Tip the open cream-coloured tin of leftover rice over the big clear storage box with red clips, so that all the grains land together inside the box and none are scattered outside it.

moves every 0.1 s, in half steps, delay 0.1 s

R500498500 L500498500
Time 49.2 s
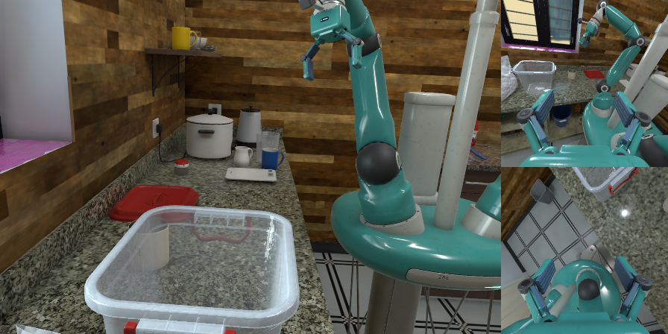C515 R541506455504591458423529557096e577487529 L660504414407510536535488593096e712485464

R494502498502502501500
R484510492503506503494
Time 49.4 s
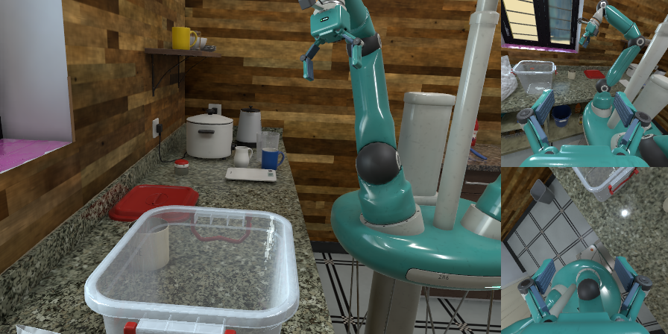C515 R541506455504591458423529557096e577487529 L660504414407510536535488593096e712485464

R466524483506512508500
R445538476509520512492
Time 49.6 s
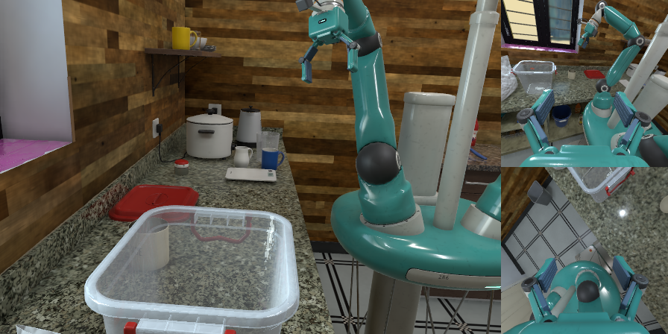C515 R539508454501591460424527560090e577487528 L660504414407510536535488593096e712485464

R427548474510526514500
R415556476511530517493
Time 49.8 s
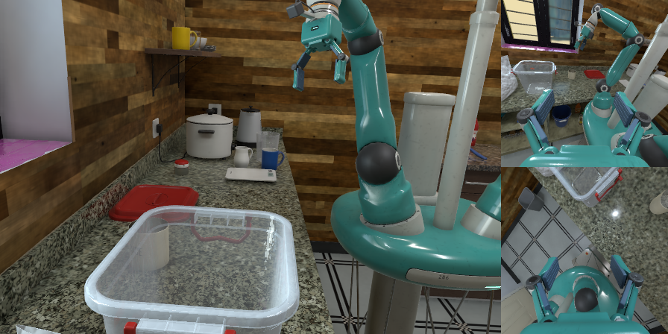C515 R532513451493593463429521567083e577486525 L660504414407510536535488593096e712485464

R411560481510532519500
R410560485508530520493
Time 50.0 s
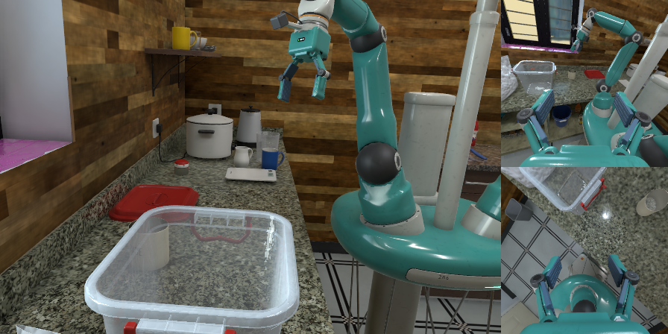C515 R522519448484594469436514575078e577483520 L660504414407510536535488593096e712485464

R410560489506530519500
R411560494506530519493
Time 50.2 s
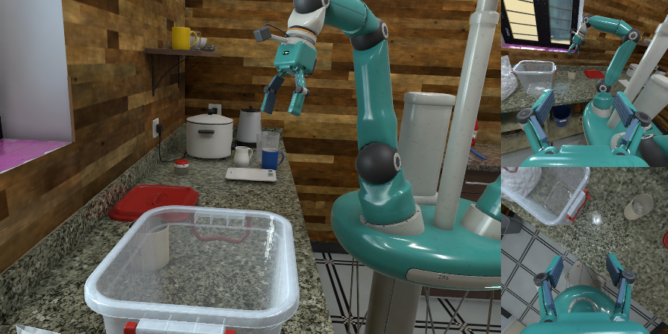C515 R512526446474593474444508582072e576482515 L660504414407510536535488593096e712485464

R411562498504530518500
R413562501504530518493
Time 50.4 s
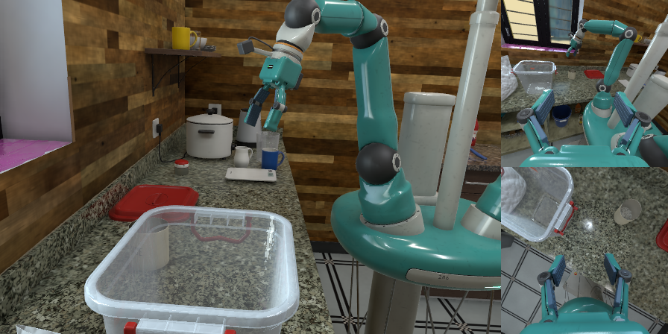C515 R505531446468592478451504587067e574480510 L660504414407510536535488593096e712485464

R414564503502530518500
R416566504502530518493
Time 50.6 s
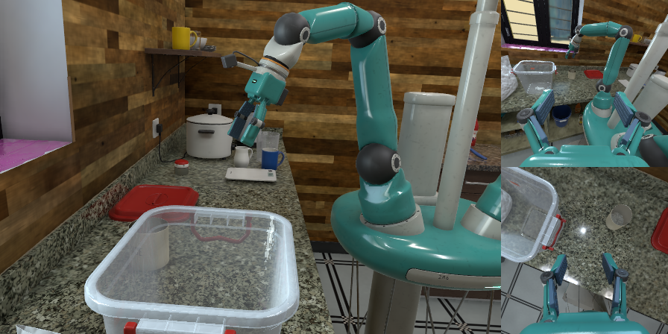C515 R493540446458590485463499593060e571479505 L660504414407510536535488593096e712485464

R414566508501528515500
R416566508501528515494
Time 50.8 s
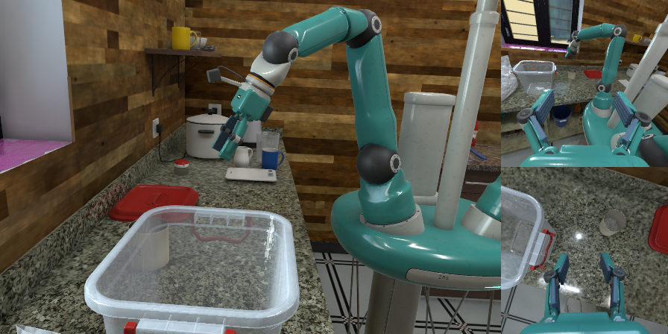C515 R484548446452587490474496596054e566480499 L660504414407510536535488593096e712485464

R419568512499530515500
R421570512499528515493
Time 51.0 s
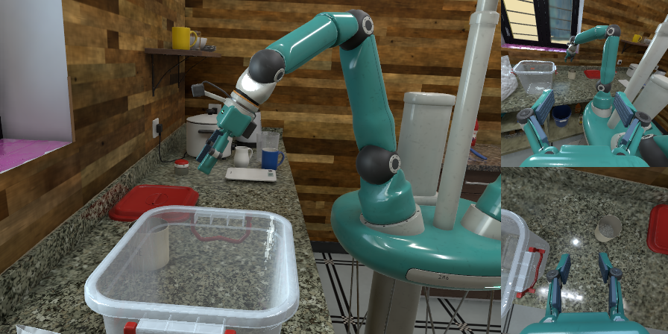C515 R475556447447585496485495599048e560481493 L660504414407510536535488593096e712485464

R423572515499528515500
R426572516497528514500
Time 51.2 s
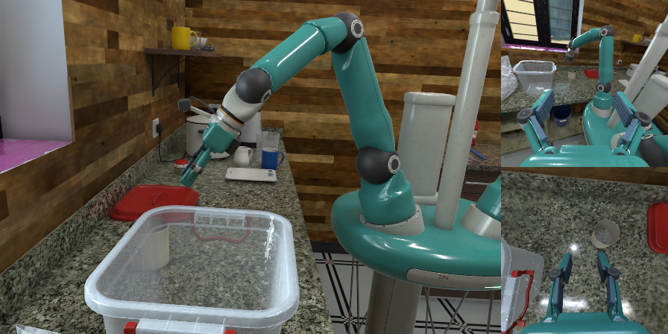C515 R466564448443582501495495600042e552483488 L660504414407510536535488593096e712485464

R427572519498528512500
R429574519498528512500
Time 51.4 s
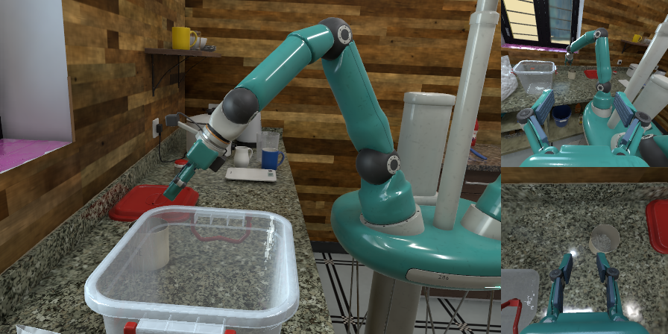C515 R458572450440580507506496600042e545487483 L660504414407510536535488593096e712485464

R436570518496526511500
R447560517497522509500
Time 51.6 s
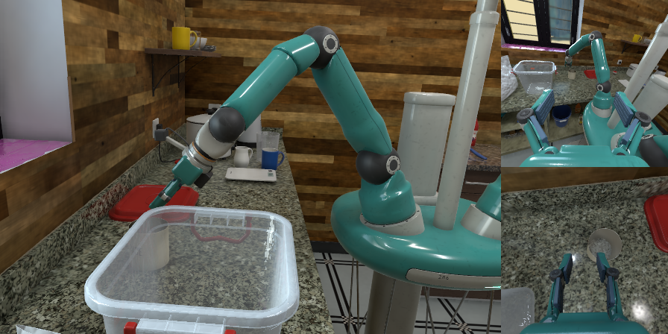C515 R451581452438578512516497599042e537492478 L660504414407510536535488593096e712485464

R463542514497516508500
R475526510499510504500
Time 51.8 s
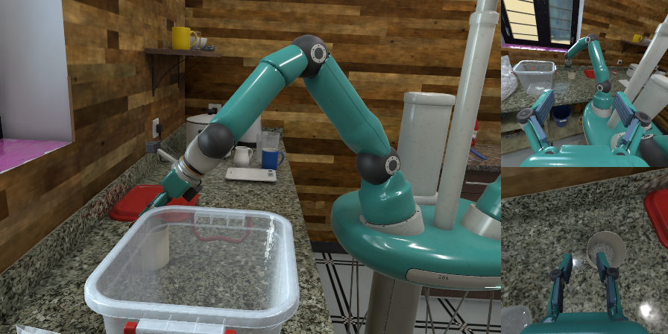C515 R446587454437576516524499597042e531497475 L659504414407510536535488593096e712485464

R488512504499504502500
R496502501499502502500
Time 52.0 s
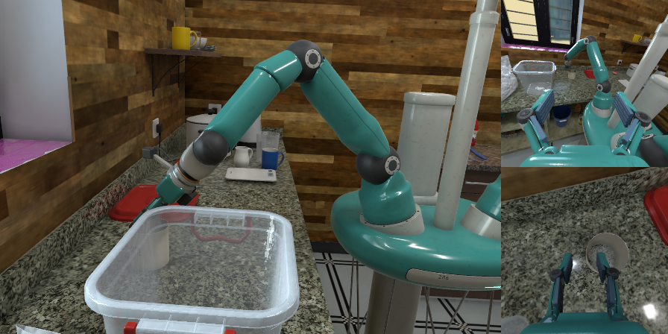C515 R443590455437576518527499596042e528500474 L660504414407510536535488593096e712485464

hold
hold
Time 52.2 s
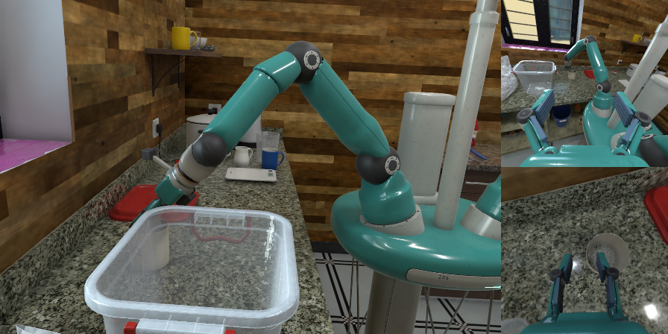C515 R443590455437575518527500596042e527501474 L660504414407510536535488593096e712485464

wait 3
R499496502
R499494502
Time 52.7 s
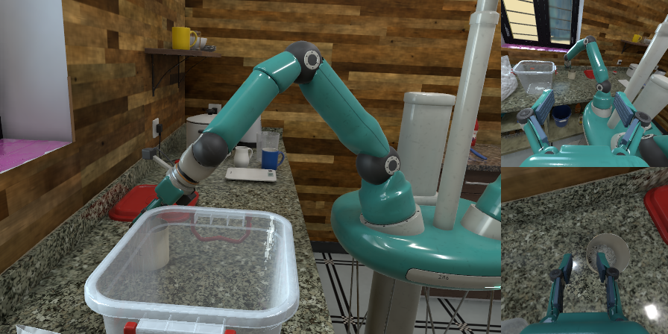C515 R443590454437575518527500596042e527501474 L660504414407510536535488593096e712485464

hold
hold
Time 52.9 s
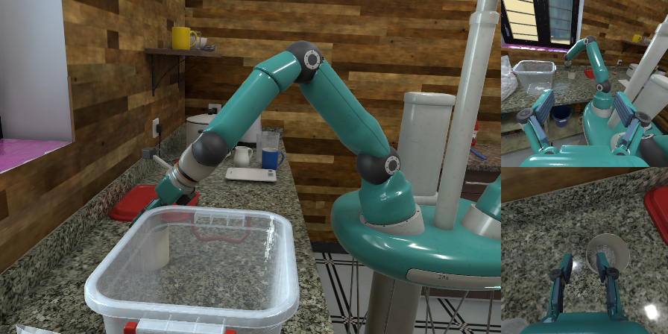C515 R443590455437575518527500596042e527501474 L660504414407510536535488593096e712485464

R499502502
R494514506
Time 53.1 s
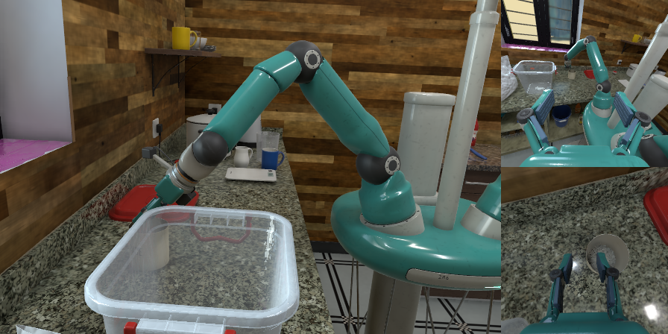C515 R443590455437575518527500596042e528501474 L660504414407510536535488593096e712485464

R485526512
R480536514
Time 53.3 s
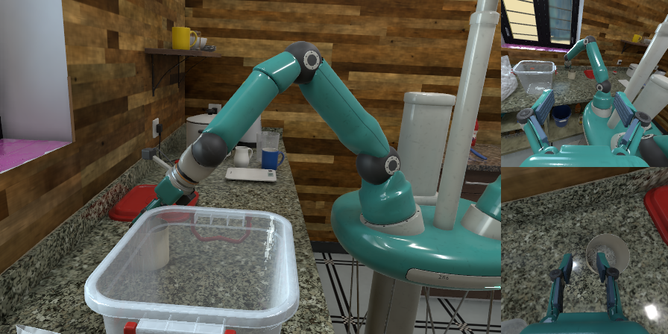C515 R443590455437575518527500596042e527501474 L660504414407510536535488593096e712485464

R481544512
R482542508
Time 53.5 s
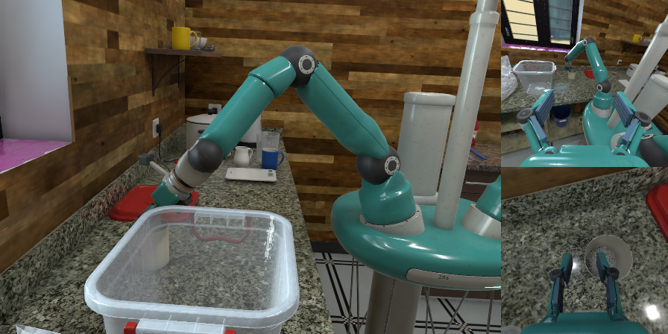C515 R440595457437575518527500596042e524504473 L660504414407510536535488593096e712485464

R485538505
R490528505
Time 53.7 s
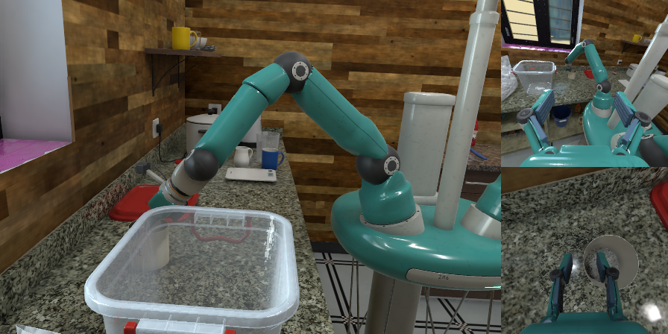C515 R438600458437575518527500596042e521507473 L660504414407510536535488593096e712485464

R494518504
R497506501
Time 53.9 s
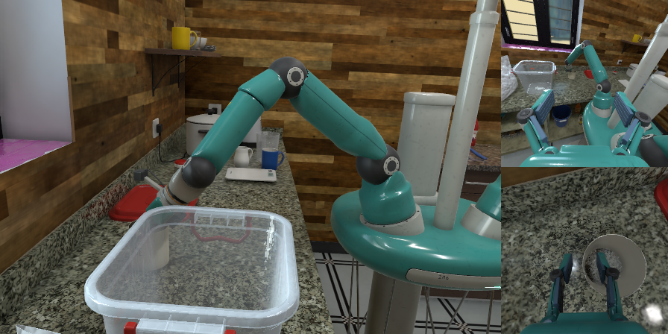C515 R437604458437575518527500596042e519510472 L660504414407510536535488593096e712485464

hold
hold
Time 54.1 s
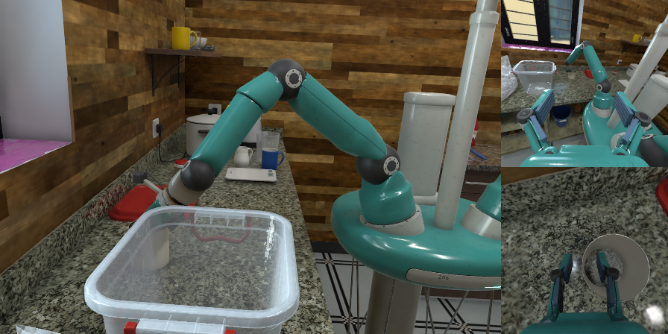C515 R437605458437575518527500596042e519511472 L660504414407510536535488593096e712485464

R500498500498500499460
R499498502498500499460
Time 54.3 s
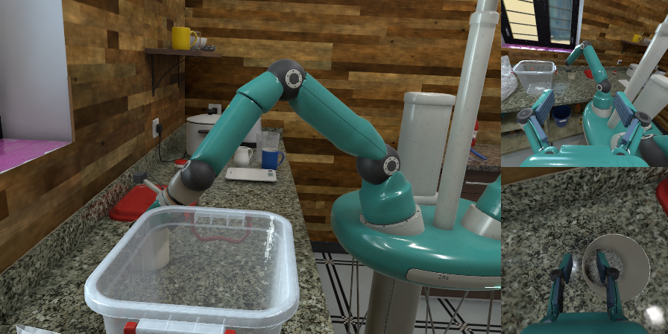C515 R437605458437575518527500596042e519511472 L660504414407510536535488593096e712485464

R499498502500500500460
R500498500500500500460
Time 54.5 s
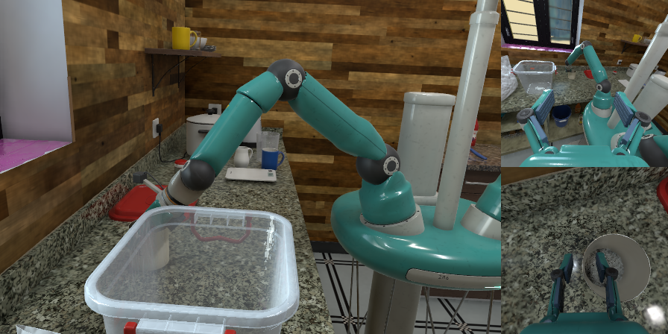C515 R437605458437576517527501596040e519511472 L660504414407510536535488593096e712485464

hold
hold
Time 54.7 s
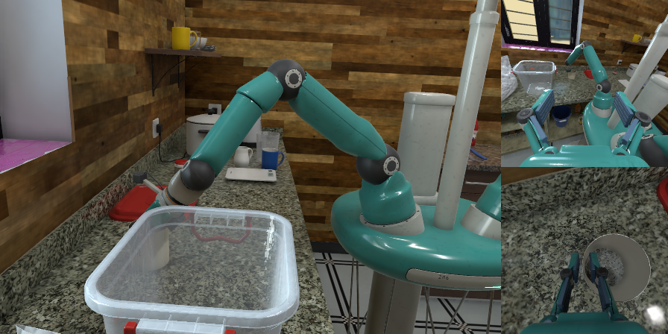C515 R437605458437576517527500596011e519511472 L660504414407510536535488593096e712485464

hold
hold
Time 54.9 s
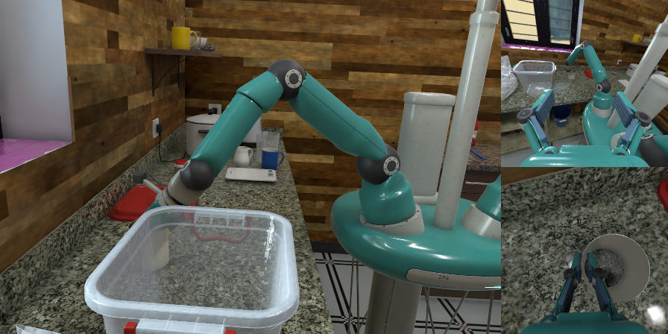C515 R437605458437576517527501596009e519511472 L660504414407510536535488593096e712485464

hold
hold
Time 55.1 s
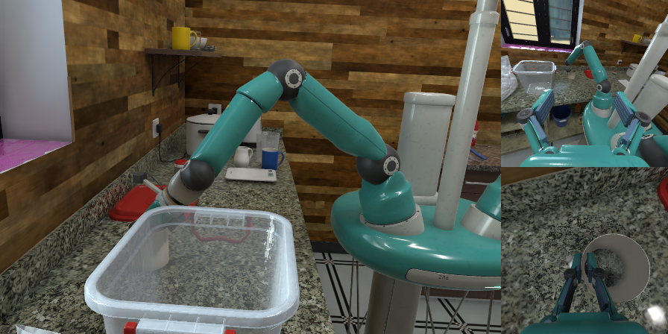C515 R437605458437576517527501596008e519511472 L660504414407510536535488593096e712485464

R499486502
R499472502
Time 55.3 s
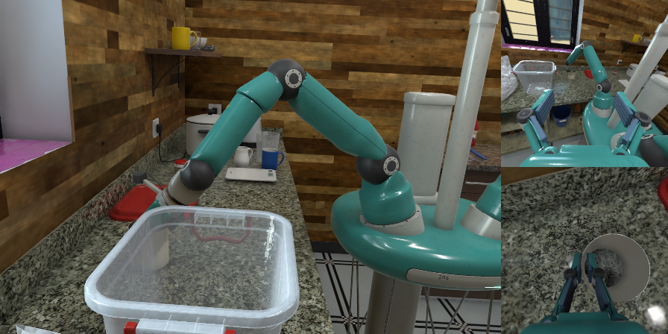C515 R437605458437576517527501596008e519511472 L660504414407510536535488593096e712485464

R500450500
R500428500502502501500
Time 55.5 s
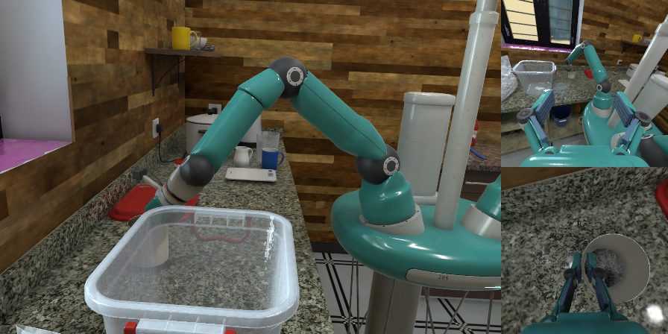C515 R437602458437576517527501596008e520509473 L659504414407510536535488593096e712485464

R497408501500506500500
R495396502497508501500
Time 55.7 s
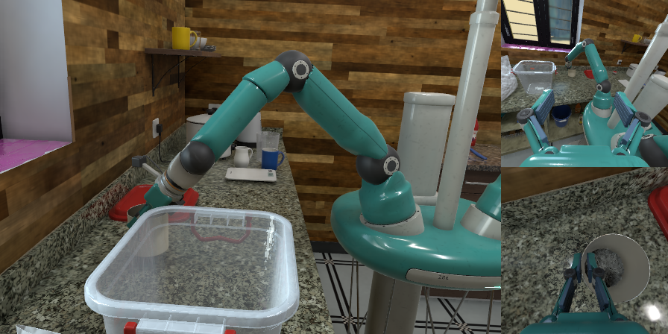C515 R436593458437576518528500596008e522506474 L659504414407510536535488593096e712485464

R494390498497510501500
R494390494495512502500
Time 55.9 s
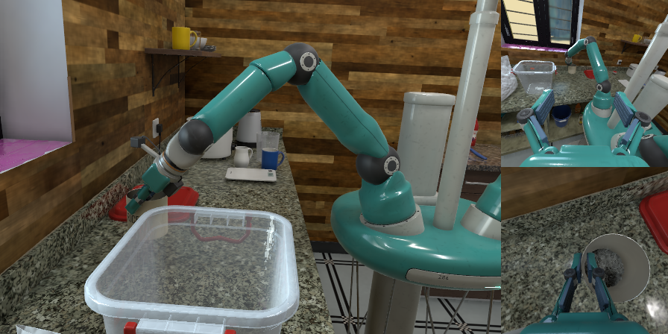C515 R436585458437576519531502595008e526502475 L659504414407510536535488593096e712485464

R494392487492512504500
R497392478489512507500
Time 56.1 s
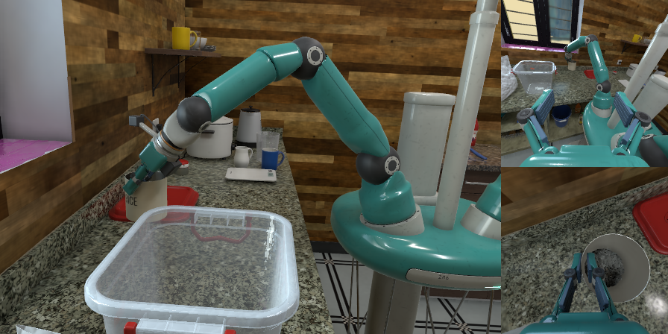C515 R435570457438576520536505593008e529498476 L660504414407510536535488593096e712485464

R501396467485512507500
R506402453481512510500
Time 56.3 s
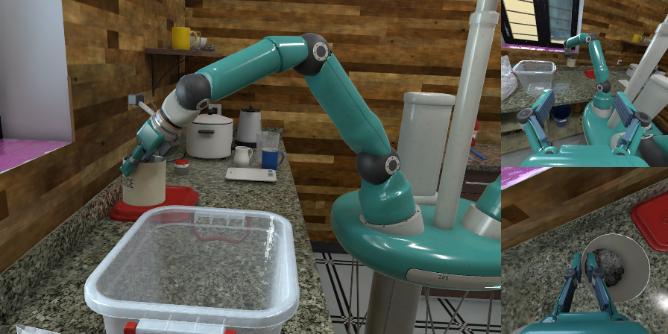C515 R435559454437575520540510591008e532496476 L659504414407510536535488593096e712485464

R511410440479514512500
R514418431476512513500
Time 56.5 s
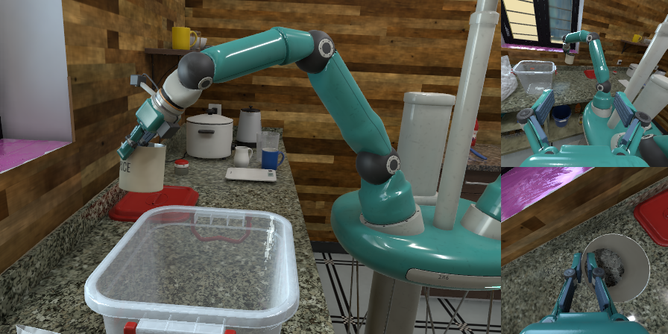C515 R436548448435574517544519588008e534495476 L660504414407510536535488593096e712485464

R518428421474510512500
R522436414474510514500
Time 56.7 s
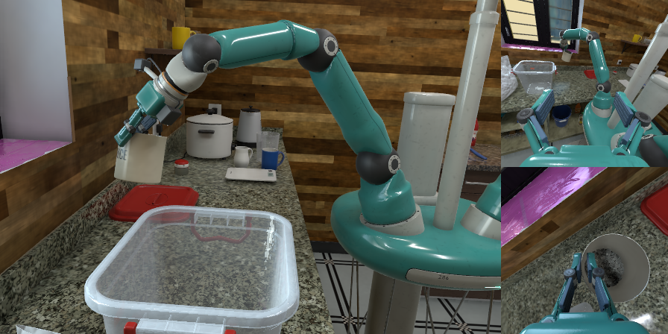C515 R438540440433573513547529583008e536494474 L659504414407510536535488593096e712485464

R524444409473510516500
R527450406473510516500
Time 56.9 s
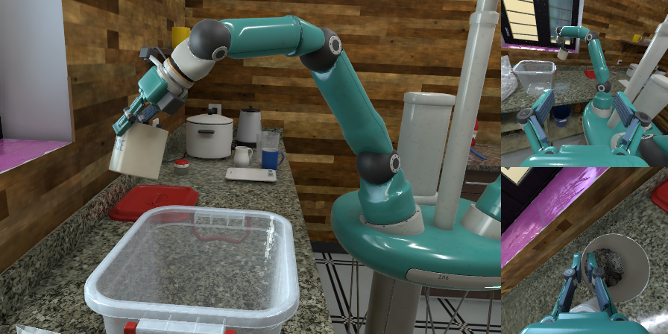C515 R441534431429570508549540578008e537493472 L659504414407510536535488593096e712485464

R530458404471508515500
R531464403471506517500
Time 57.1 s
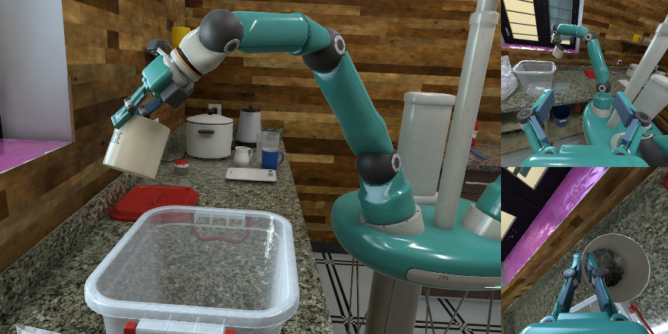C515 R444529420426567504549550571008e538494469 L659504414407510536535488593096e712485464

R531470403468506518500
R532476403468508518500
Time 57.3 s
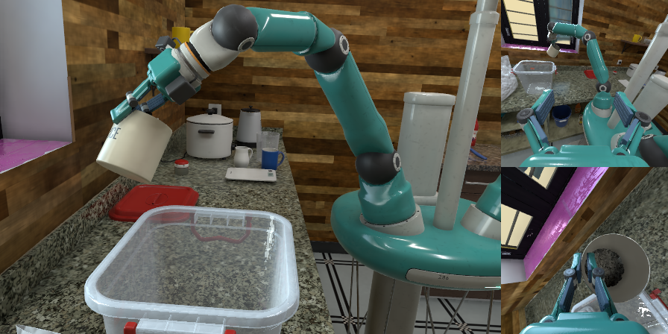C515 R447525409421562499547561563008e539494466 L660504414407510536535488593096e712485464

R532480411471506517500
R528486421473504516500
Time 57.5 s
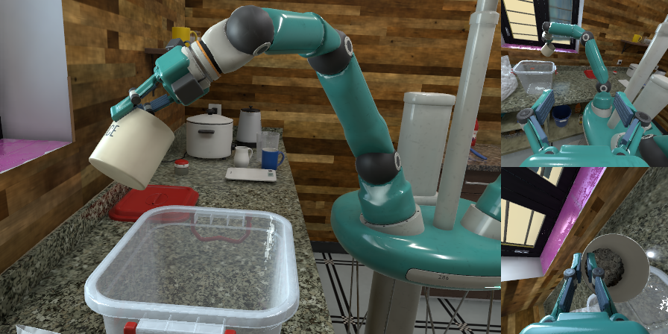C515 R451523398417556494544571554008e540495462 L659504414407510536535488593096e712485464

R521492446481504512500
R513496469487502506500
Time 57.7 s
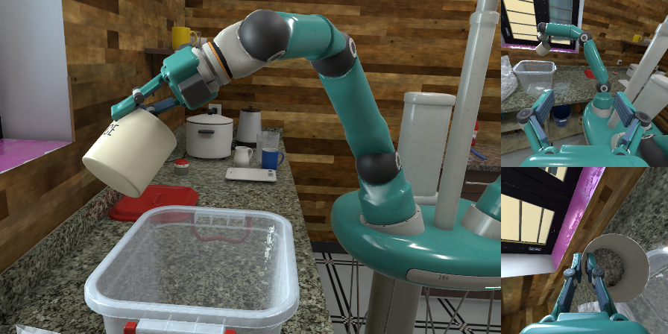C515 R454522390414551490541579546008e541496458 L660504414407510536535488593096e712485464

R505494487
R501496498497500501500
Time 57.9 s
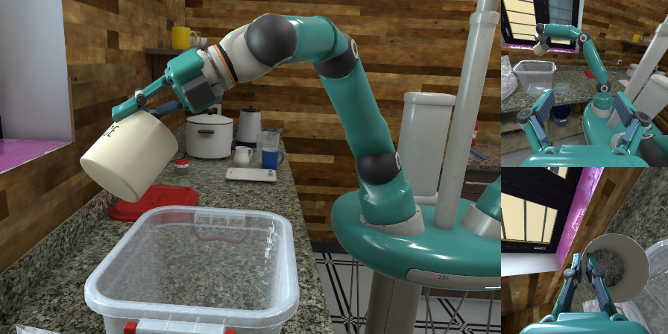C515 R455522387413549489540581543008e541496456 L660504414407510536535488593096e712485464

R501496503
hold
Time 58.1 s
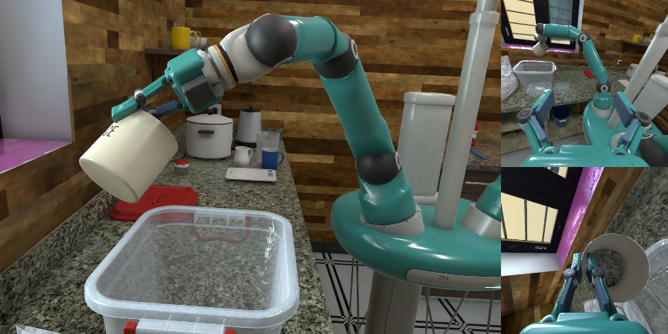C515 R455522387413548489540581543008e541496456 L659504414407510536535488593096e712485464

hold
hold
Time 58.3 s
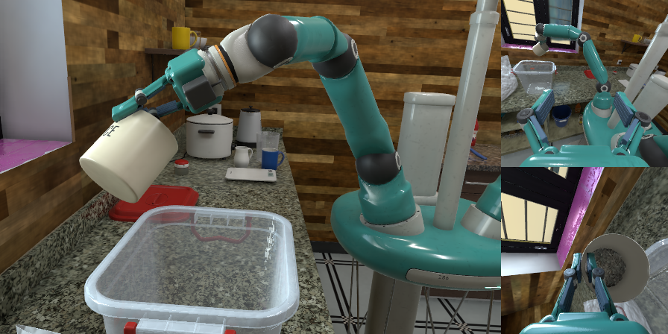C515 R455522387413548489540581543008e542496456 L660504414407510536535488593096e712485464

hold
hold
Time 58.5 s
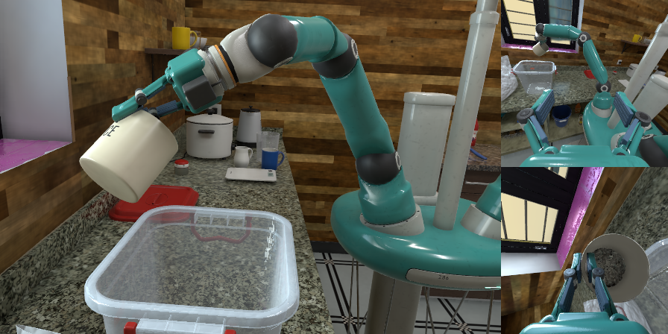C515 R455522387413548489540581543008e542496456 L660504414407510536535488593096e712485464

R501496503
hold
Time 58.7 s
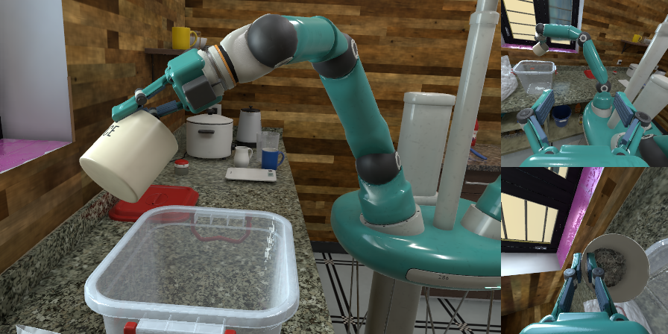C515 R455522387413548489540581543008e542496456 L660504414407510536535488593096e712485464

hold
hold
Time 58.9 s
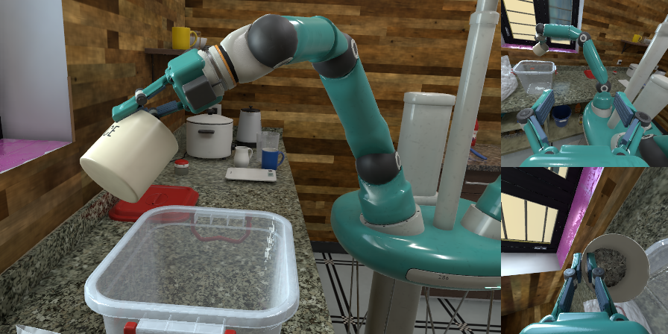C515 R455522388413548489540581543008e542496456 L660504414407510536535488593096e712485464

hold
hold
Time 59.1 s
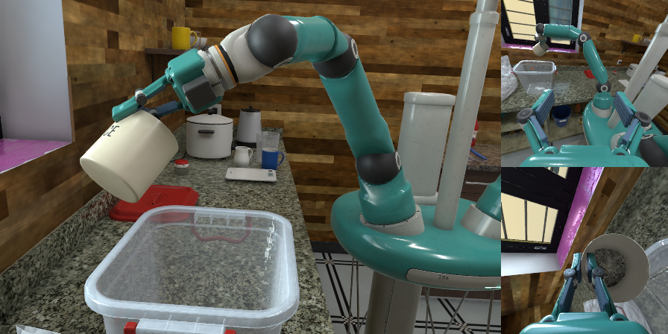C515 R455522388413548489540581543008e542496456 L660504414407510536535488593096e712485464

hold
hold
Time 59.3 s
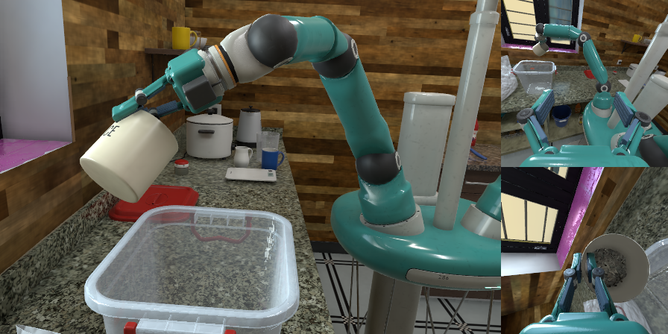C515 R455522388413548489540581543008e542496456 L660504414407510536535488593096e712485464

hold
hold
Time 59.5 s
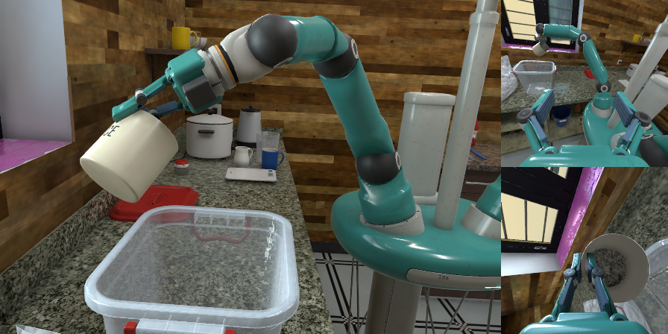C515 R455522388413548489540581543008e542496456 L660504414407510536535488593096e712485464

hold
hold
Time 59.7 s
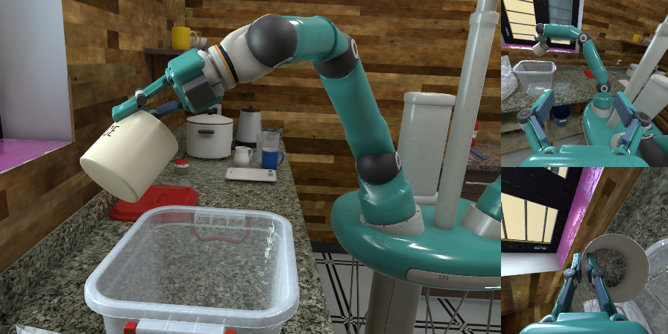C515 R455522388413548489540581543008e542496456 L660504414407510536535488593096e712485464

hold
hold
